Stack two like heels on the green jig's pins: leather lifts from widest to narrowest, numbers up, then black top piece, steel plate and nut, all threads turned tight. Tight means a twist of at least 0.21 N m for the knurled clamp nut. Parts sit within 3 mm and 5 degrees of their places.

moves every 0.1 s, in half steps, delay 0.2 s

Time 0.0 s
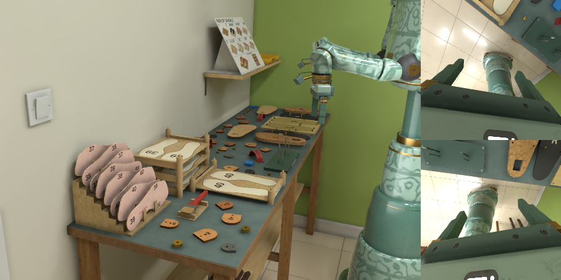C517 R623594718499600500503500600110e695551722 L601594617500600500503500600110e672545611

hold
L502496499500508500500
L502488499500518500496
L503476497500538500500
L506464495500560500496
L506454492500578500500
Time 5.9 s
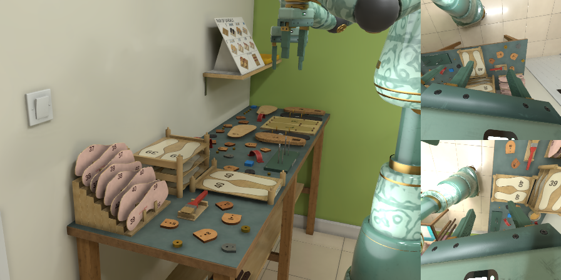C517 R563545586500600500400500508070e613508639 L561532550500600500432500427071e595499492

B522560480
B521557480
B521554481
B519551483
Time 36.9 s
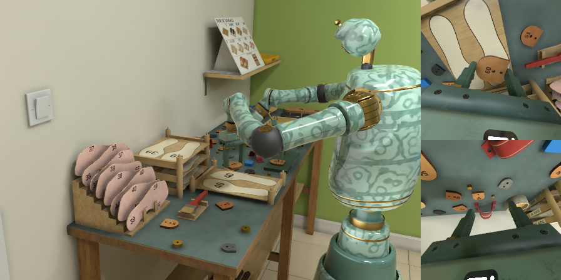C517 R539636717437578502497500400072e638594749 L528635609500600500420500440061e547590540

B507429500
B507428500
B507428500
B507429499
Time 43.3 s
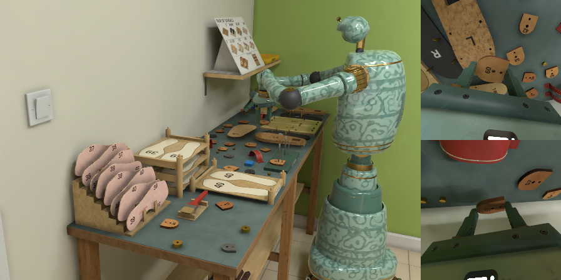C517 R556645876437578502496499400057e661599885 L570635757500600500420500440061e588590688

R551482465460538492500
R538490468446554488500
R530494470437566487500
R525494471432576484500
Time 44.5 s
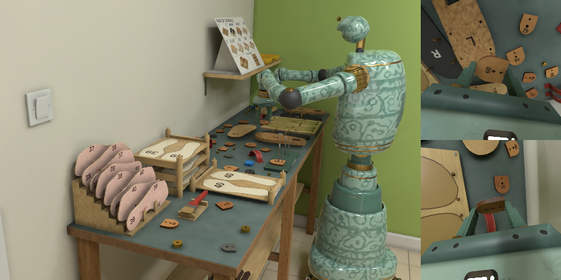C517 R579637858451585481415459534057e674596893 L570635757500600500420500440061e588590688

R525492471450570472500
R525494471451566470500
R522494471453566469500
R524492472453568466500
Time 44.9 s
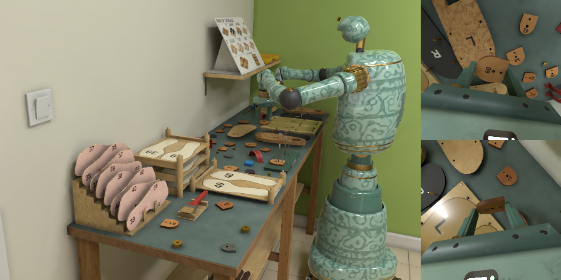C517 R584636852456586473442496582057e675595894 L570635757500600500420500440061e588590688

R524492472453570463500
R524492472452576459500
R525494471451582455500
R527494470450588450500
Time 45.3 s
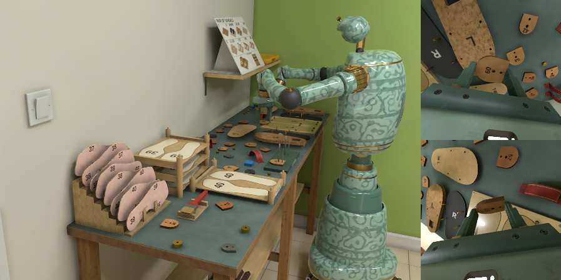C517 R588635846462585464491535593057e676594895 L570635757500600500420500440061e588590688

R527496470448592447500
R531498469448594442500
R534502469450592440500
R534502466454586442500
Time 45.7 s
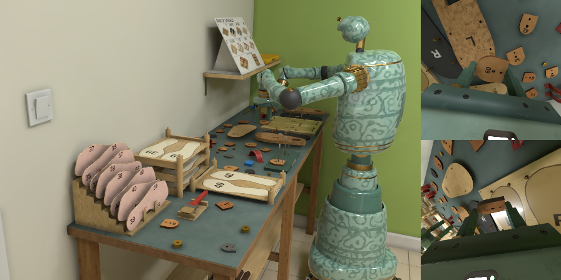C517 R593634841466584457552554566057e677591896 L570635757500600500420500440061e588590688

R535504468458578444500
R535504468462568446500
R534504469466560450500
R528504474474546459500
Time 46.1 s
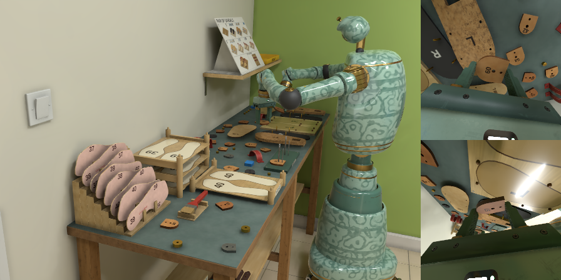C517 R601635833472581448595530496057e679590897 L570635757500600500420500440061e588590688

R521502482481532471500
R512500490489518483500
hold
R502500499
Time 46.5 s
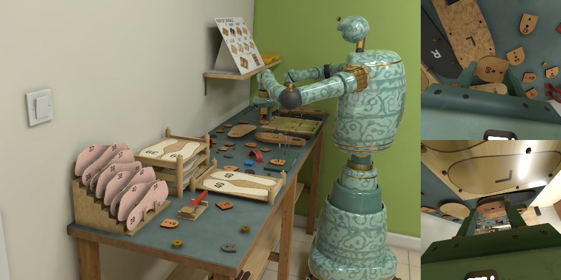C517 R606636829476578442593501464057e681589898 L570635757500600500420500440061e588590688

hold
hold
B500506500
B500515500
B500527500
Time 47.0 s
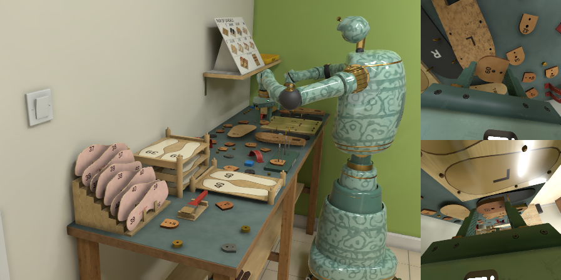C517 R606636828477577441593500463057e681589898 L570635757500600500420500440061e588590688

B500537501
B500546501
B501553501
B501557501
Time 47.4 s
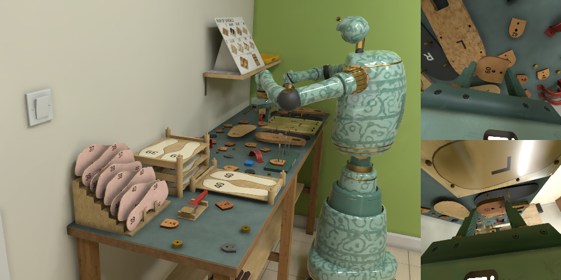C517 R603636819477577441593500463057e678589889 L566635748500600500420500440061e584590679

B500559501
B500558501
B500555501
B501549501
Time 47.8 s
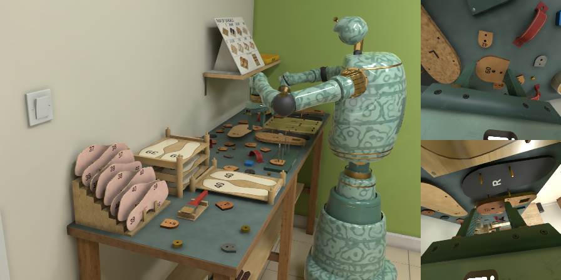C517 R594636798477577441593500463057e668589867 L557635726500600500420500440061e576590657

B500542501
B500533501
B500522501
B500510501
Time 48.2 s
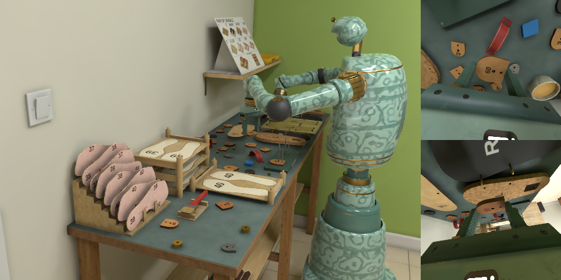C517 R586636778477578441593500463057e660589848 L549635706500600500420500440061e569590637

hold
hold
hold
R500498497
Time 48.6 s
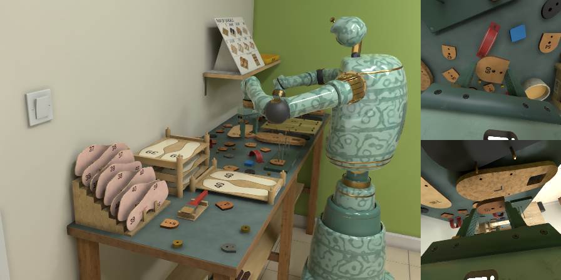C517 R583636772477578441593500464057e658589842 L547635700500600500420500440061e567590632

hold
hold
hold
hold
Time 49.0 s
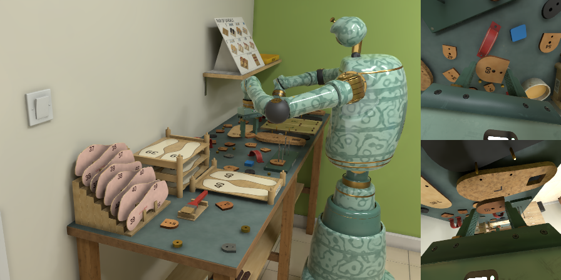C517 R584636772477577441593500464057e658589843 L548635701500600500420500440061e567590632

L508498501500490500500
L518494503500476500500
L533490509500454500500
L546486511500438500500
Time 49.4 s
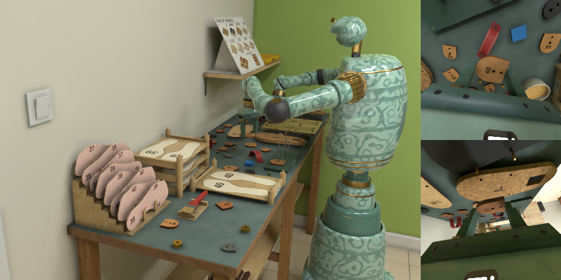C517 R584636772477577441593500464057e658589843 L548635701500600500422500438061e567590632

L557486512500424500500
L563484513502414499500
L566482513500410497500
L566482513500410497500
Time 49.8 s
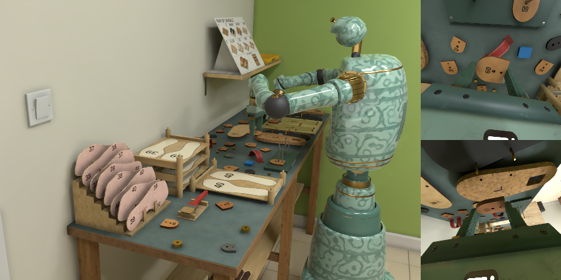C517 R584636772477577441593500464057e658589843 L557633703499600500454499411061e566585632

L565484516499410498500
L565484516500408500500
L564486514500408500500
L566488513502410499500
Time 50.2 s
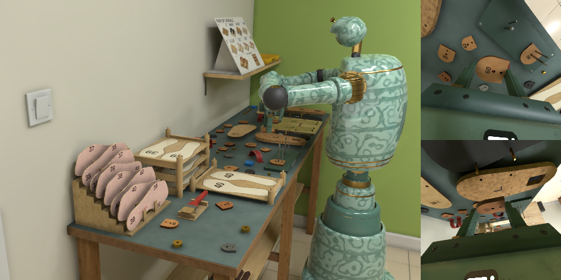C517 R584636772477577441593500464057e658589843 L570630706500600500516500401061e564577634

L564492514500412497500
L560494512500416497500e495468538
L549496511499430498500e495474531
L538498508500448500500e498482528
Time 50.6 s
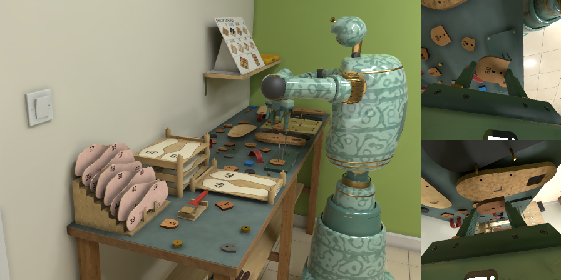C517 R584636772477577441593500464057e658589843 L583627709499600500572500431061e562568640

L522500505502470499500
hold
hold
hold
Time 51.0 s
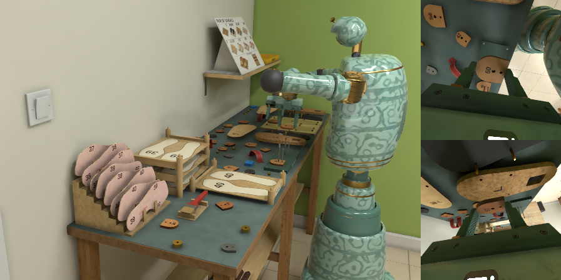C517 R584636772477577441593500464057e658589843 L591627711500600500593500463061e562564645

L497504490501500502500
L492508481503500503500
L488512471505502503500
L485514463507504505500
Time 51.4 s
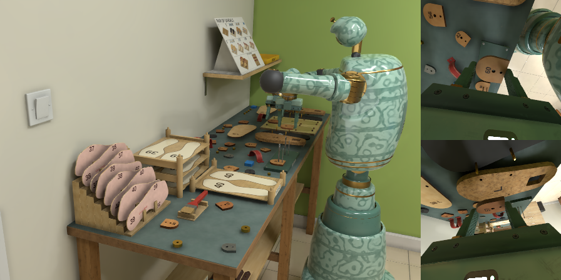C517 R584636772477577441593500464057e658589843 L591627710500600501593500464061e562565644

L487516466505502503500
L489518475504502502500
L494516487
L499514496
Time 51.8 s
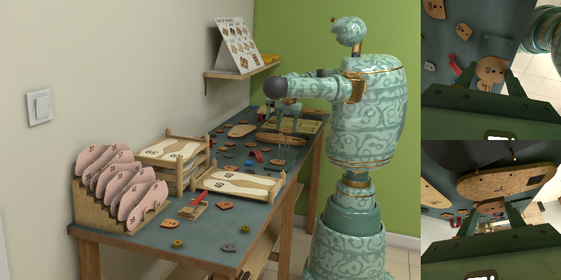C517 R584636772477577441593500464057e658589843 L588630704498600505593504463061e564569634

L502514499
L502516499
L500514500
L500514500
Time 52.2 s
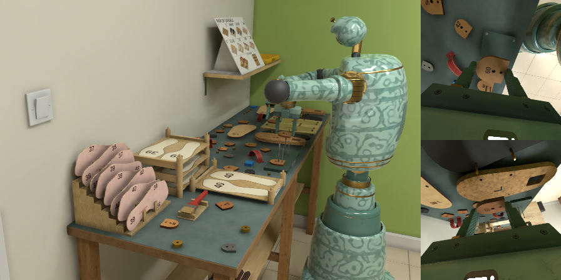C517 R584636772477577441593500464057e658589843 L588634702498600505592504462061e565572631

hold
hold
hold
R502498496502494506500 L502502496
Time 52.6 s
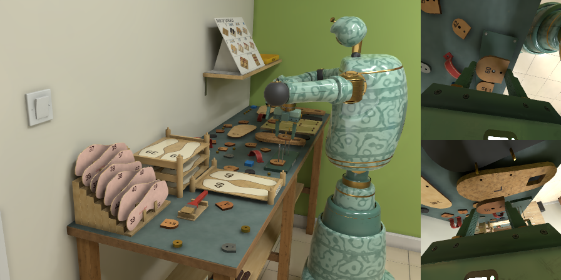C517 R584636772477577441593500464057e658589843 L588637702498600506593504462061e565574631

R501498492505486512500 L502508496
R503496485508474519500 L502520496497498500500
R505496478510462528500 L500532497494498500500
R507496474514450538500 L499548498490500498500
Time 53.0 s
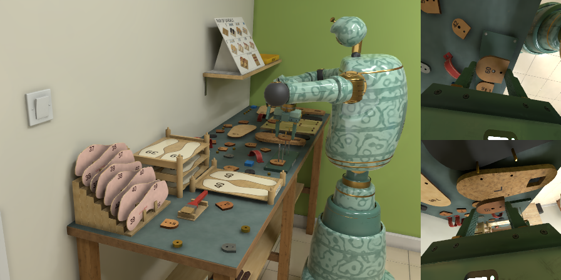C517 R584636772477577441595504468057e658589842 L588637702497600506593505462061e565574631

R505496472516444544500 L497558500489502496500
R504492471519438547500 L500562500492500496500
R505494469521434550500 L500558500
R504494471521428556500 L500544500
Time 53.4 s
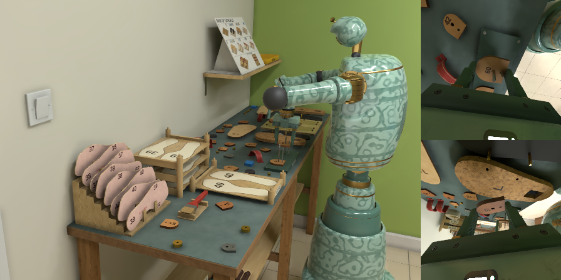C517 R585635767477577441595530502057e656592841 L588646702499600501593501463061e564579635

R505494469522422560500 L500528500500502500513
R505494472524418563500
R505494472526414565500 L500504500500500500500
R505494469527412566500
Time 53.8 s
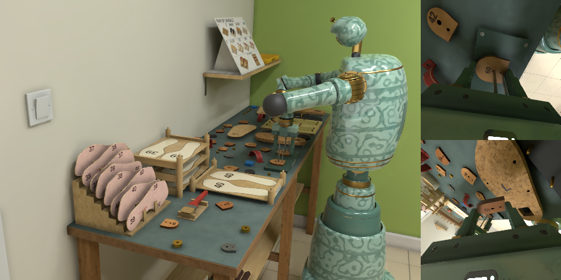C517 R585634761477577441563558551057e654595839 L588656702500600499593500463063e564586636

R505496469526414565500 L502498499
R504494471524420563500 L502496499
R505494472522424560500 L502490499
R507494471521428556500 L500474500
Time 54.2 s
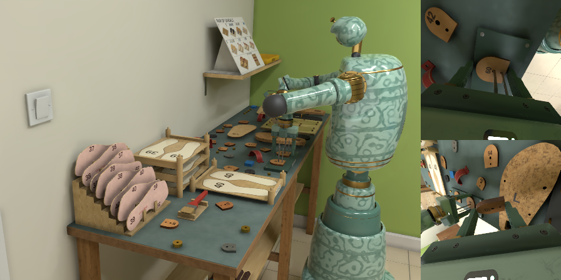C517 R586633755477578441492558581057e651599837 L587656702500600499593500463074e565586636

R505494472520434551500 L500454500
R505494469519438547500 L500432500
R505494469518442543500 L502416499
R505494469516444541500 L494410492
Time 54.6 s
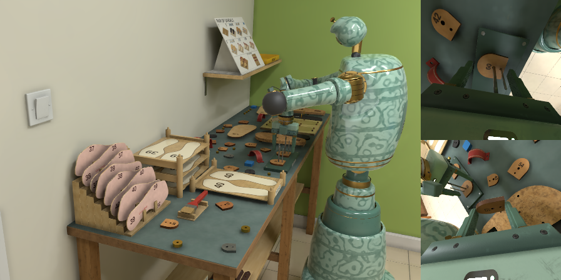C517 R587632749477577441433531567057e648602834 L587651702500600499593500463074e564582636

R505494472516446541500 L480418485500502500500
R505494472516446541500 L456440469500506500500
R504494471516446541500 L431462456500510500497
R505494469516444544500 L409488441500514500500
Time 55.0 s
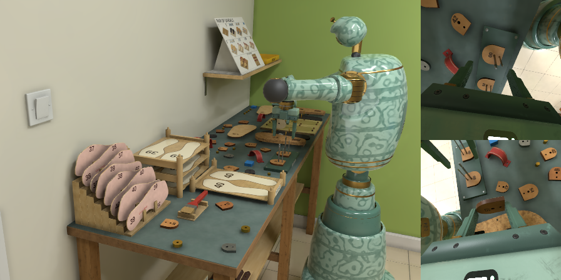C517 R588631743477578441406499535057e644603831 L586634701500600499593500462074e564570633

R505494469519440547500 L395508431500516500500
R505496472518436550500 L391524427500516500500
R505494472521430553500 L391530427500516503500
R505494472522424557500 L390534428500514503500
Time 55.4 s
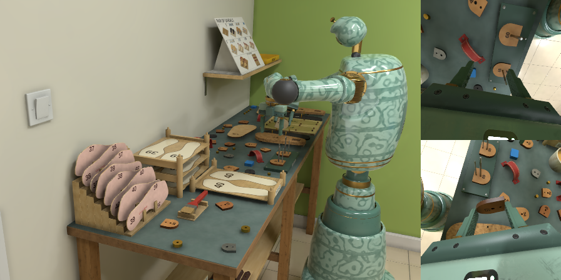C517 R589630737477578442406467494057e640605827 L568630690500600500589500454071e571570618

R504494471523420562500e481512477 L390532428500514503496
R504494471524416563500e484514477 L393532428498516501500
R505494472524414566500 L398532432498514501500
R505494472524414566500 L414526444500512503500
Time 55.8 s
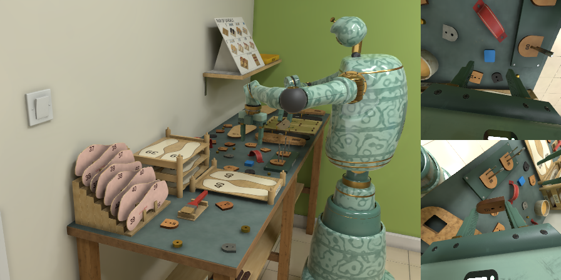C517 R590629731477578442436443449057e636607824 L549636676501600500584500446069e577575610

R507496471526416565500 L436520458500510503500
R507494471525420560500 L465512477
R505494472522426557500
R505494472519430554500 L498500501
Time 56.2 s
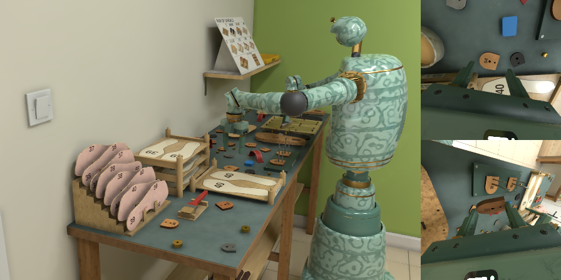C517 R591628725477578442516444419057e633608819 L528642662501600500578500437067e577578610

R505494472517438546500e484506477
R503496482510462528500
R502498493
R503498500500498503500
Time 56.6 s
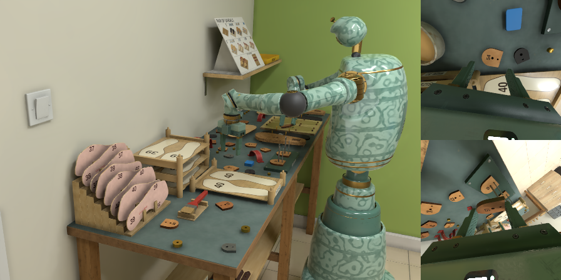C517 R592627719477578442570472435057e629608815 L526642662500600500577500436067e576578610

hold
hold
hold
R501498489507480515500 L501500502
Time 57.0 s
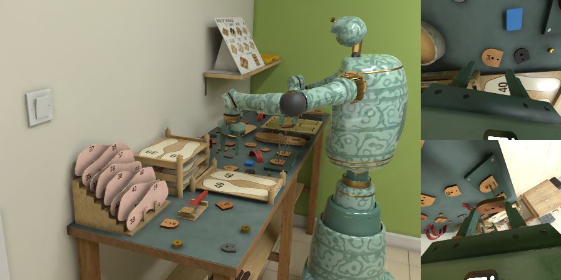C517 R592627718477577441576477439057e629609814 L526642662500600500577500437067e576578610

R503496479513460531500
R505496478514458532500
R504496483509468524500
R502498490506482513500
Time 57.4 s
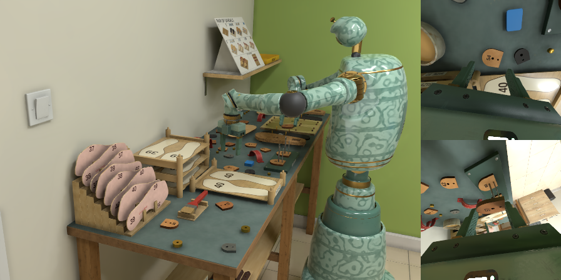C517 R592626715477578442588491453057e627608812 L526643662500600500577500437067e576578610

hold
hold
R501498502
R500498500
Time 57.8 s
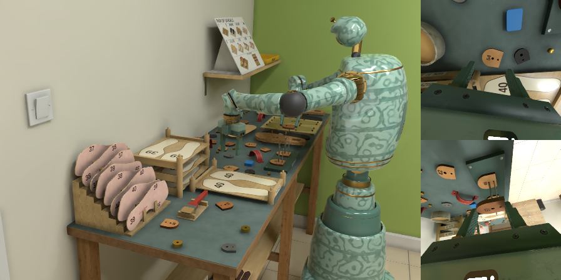C517 R593626713477578442593500463057e625608810 L526643662500600500577500437067e576578610

R495504488
R489508475501500502500
R483512462504500505500
R481514453505502506500
R482516457e484514453
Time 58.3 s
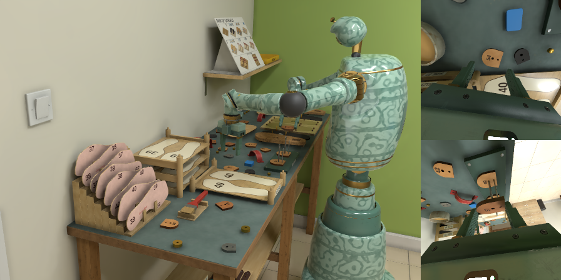C517 R591627710476578443593501463057e624608808 L526643662500600500577500437067e576578610

R486516468501502504500
R493516482
R500514494
R503514500
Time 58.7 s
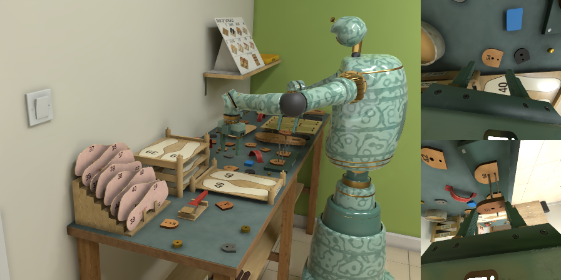C517 R587631702473579445592505462057e621610799 L526643662500600500577500437067e576578610

R501514502
R500516500
R500514500
hold
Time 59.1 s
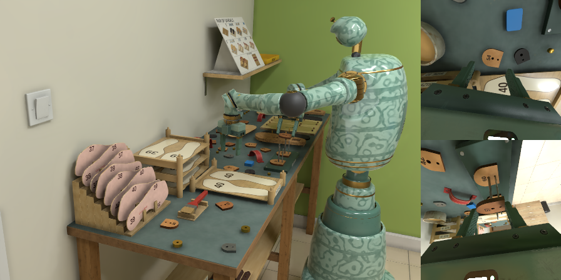C517 R587634702473579445592505462057e622613798 L526643662500600500577500437067e576578610

hold
hold
R503502497 L502508499
R505506496 L502520499
R503516497499500498500 L503538500
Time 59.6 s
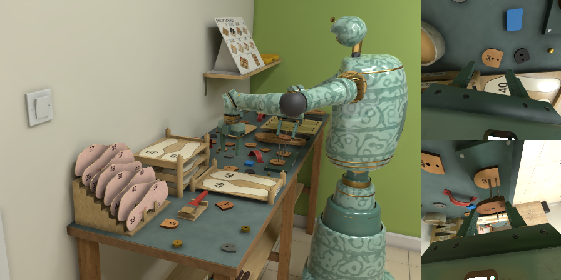C517 R587636702473579445592505462057e622614798 L526643662500600500577500437067e576578610

R502528499497500497500 L503550500
R501544502493500495500 L503556497
R500568503492500494500 L500554497
R501574502493500495460 L499544498
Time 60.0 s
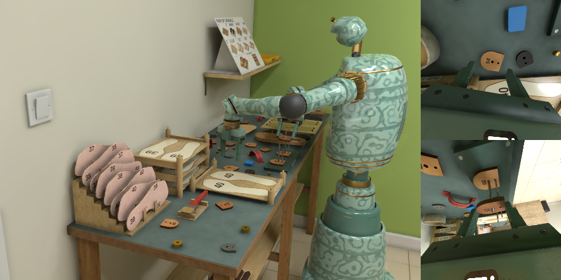C517 R588637702473578443592504461058e624615799 L527650662500600500577500436067e576581611

R500554500496500498490e529534497 L501530502
R502538499500500500490e519524495 L503520500
R500524500500500500513e512514495 L503514500501500502460
R500512500 L500508500501500502460
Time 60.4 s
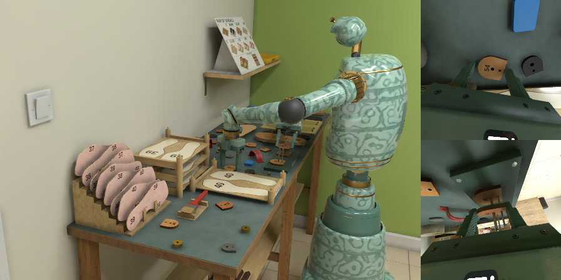C517 R587650702475576440592499461058e631623799 L527659661500600500577500437067e576585612

L500504500500500500460
L498504501500500500490
L498504501500500500490
R500496500 L500504500500500500490
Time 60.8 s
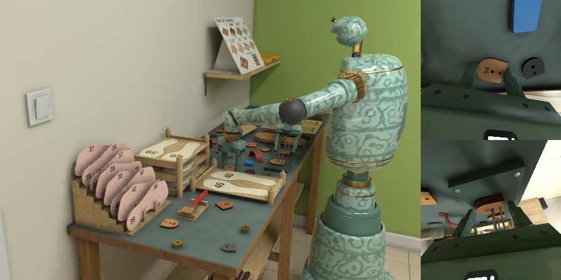C517 R588653702475576439592499461071e633625799 L527661661500600500577500437055e576586612

R500490500 L500502500
R500472500 L500498500
R500452500 L500488500
R500426500 L503470503
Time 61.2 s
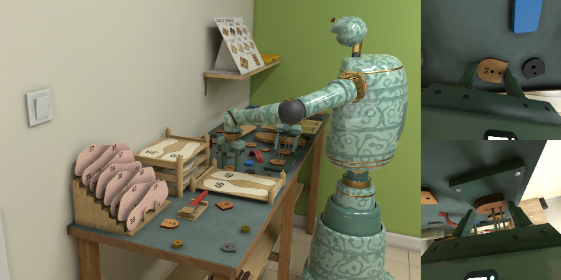C517 R587653702475576440592499461071e632625799 L527661662500600500577500437055e576586612

R500412503 L506452510501496502500
R500414518503504497500e463446512 L516440531500488500500
R497428539506510495500e475448523 L527436553502480499500
R492456572509518489500 L541446580502472499500
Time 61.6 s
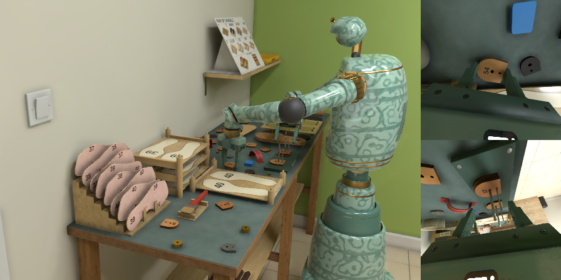C517 R587639702475576440592499461071e626618800 L527656663499600500578501437055e576584612

R487482602511524485500 L549460595500468500500
R485502628511532483500 L546478589499470498500
R484512639511538483500 L535490570500474497500
R485516643513542484500 L519496539
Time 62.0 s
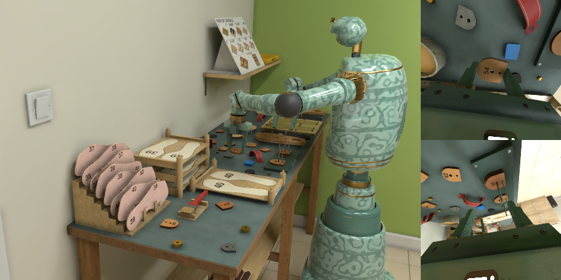C517 R586629716473581447587496450071e624607809 L534645677499600500588501453055e573580616

R485516643513542484500e559476570 L507498512500494500500
R483518645512544487500 L503500500
R482518646511544488500
R482518646509544489500
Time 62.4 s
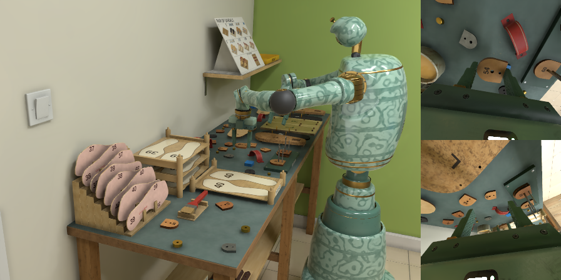C517 R582631745470588462568492428071e635601826 L539643687500600500593500463055e569579622

R483516645509546492500
R485516643509546495500
R483514645507546496500
R483514645507546499500
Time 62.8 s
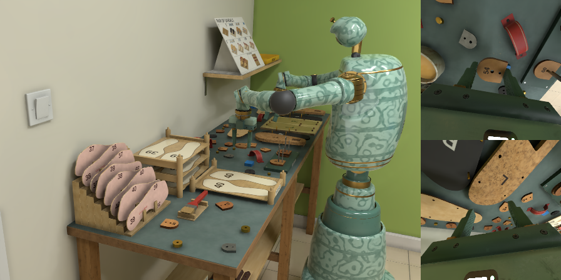C517 R578635775467592478541493409071e648596836 L539644687500600500593500464055e569579622

R483514645507546499500
R483514642507546502500
R483514642507546505500
R484514639506544508500
